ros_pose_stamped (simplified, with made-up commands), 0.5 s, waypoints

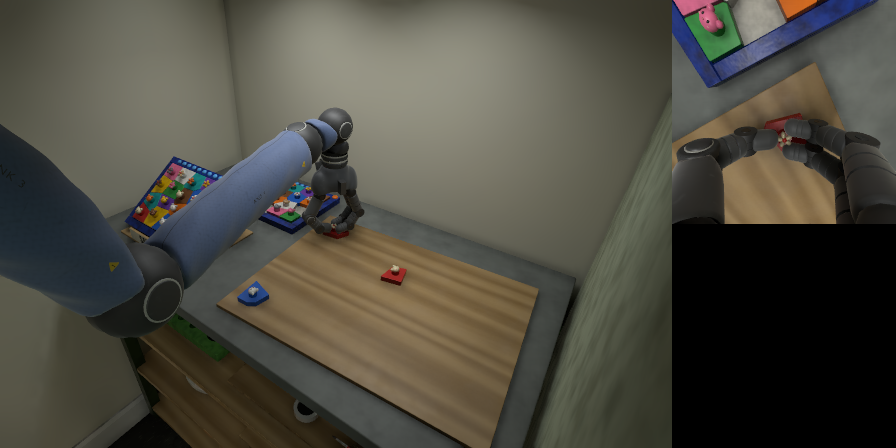R 778 -489 25, 0 0 -100, 62 -79 0, 5, tips 0 -18 158, 15 9 160, -15 9 160. Base. Camera -20 -671 563, 82 18 -54, 23 -97 2
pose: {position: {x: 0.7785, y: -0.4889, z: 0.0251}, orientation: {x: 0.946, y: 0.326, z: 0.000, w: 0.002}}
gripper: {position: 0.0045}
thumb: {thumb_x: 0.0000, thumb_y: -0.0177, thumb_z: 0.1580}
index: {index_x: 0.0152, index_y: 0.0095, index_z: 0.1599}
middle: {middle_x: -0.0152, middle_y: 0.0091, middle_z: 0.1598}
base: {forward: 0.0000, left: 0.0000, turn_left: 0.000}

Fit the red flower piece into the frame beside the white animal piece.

pose: {position: {x: 0.7833, y: -0.4877, z: 0.0551}, orientation: {x: 0.946, y: 0.326, z: 0.000, w: 0.002}}
gripper: {position: 0.0000}
thumb: {thumb_x: 0.0000, thumb_y: -0.0147, thumb_z: 0.1568}
index: {index_x: 0.0152, index_y: 0.0074, index_z: 0.1592}
middle: {middle_x: -0.0152, middle_y: 0.0073, middle_z: 0.1592}
base: {forward: 0.0001, left: 0.0001, turn_left: 0.000}
